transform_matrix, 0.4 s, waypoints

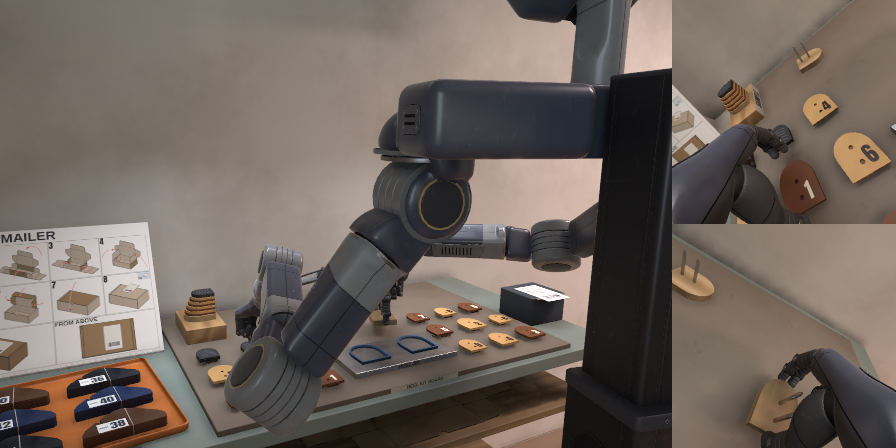R 592 87 58, 2 0 -100, 99 -10 3, 61, tips 15 8 124, 24 84 125, 6 84 125, -10 40 60, -21 40 54. L 444 379 52, 2 1 -100, -97 -25 -2, 78, tips 15 0 125, 24 -93 126, 6 -93 125, -10 -40 66, -21 -39 60. Base. Camera -574 486 497, 96 -23 -18, -23 -97 1
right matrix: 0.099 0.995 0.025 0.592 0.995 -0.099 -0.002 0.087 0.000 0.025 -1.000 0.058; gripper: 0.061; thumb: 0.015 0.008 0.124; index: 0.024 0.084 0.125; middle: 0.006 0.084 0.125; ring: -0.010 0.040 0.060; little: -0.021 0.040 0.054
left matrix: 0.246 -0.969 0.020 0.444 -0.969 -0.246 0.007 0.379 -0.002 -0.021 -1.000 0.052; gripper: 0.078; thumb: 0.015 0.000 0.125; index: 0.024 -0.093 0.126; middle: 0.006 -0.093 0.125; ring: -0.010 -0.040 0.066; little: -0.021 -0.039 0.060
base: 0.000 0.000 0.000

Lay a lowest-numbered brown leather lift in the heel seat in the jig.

right matrix: -0.118 0.993 0.021 0.516 0.993 0.118 0.001 0.065 -0.001 0.021 -1.000 0.073; gripper: 0.046; thumb: 0.016 0.031 0.122; index: 0.023 0.071 0.124; middle: 0.006 0.074 0.123; ring: -0.010 0.041 0.057; little: -0.021 0.041 0.052
left matrix: 0.246 -0.969 0.020 0.444 -0.969 -0.246 0.008 0.379 -0.003 -0.022 -1.000 0.052; ring: -0.010 -0.041 0.066
